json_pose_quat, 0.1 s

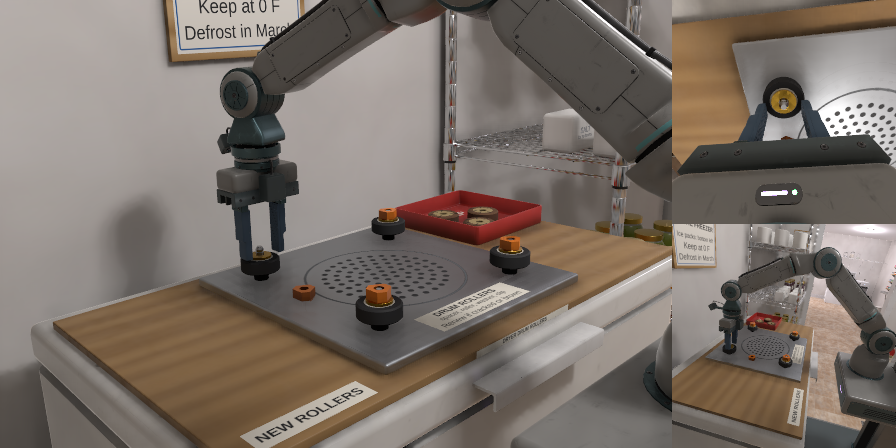R 660 132 77, 1 0 -100, 0 -100 0, 45. Camera -137 674 381, 73 -63 -27, -66 -75 -4
{"arm": {"position": [0.660, 0.132, 0.077], "rotation": [0.001, -1.000, 0.002, -0.004], "gripper": 0.045}}

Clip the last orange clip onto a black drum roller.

{"arm": {"position": [0.625, 0.132, 0.086], "rotation": [0.002, -1.000, 0.002, -0.003]}}
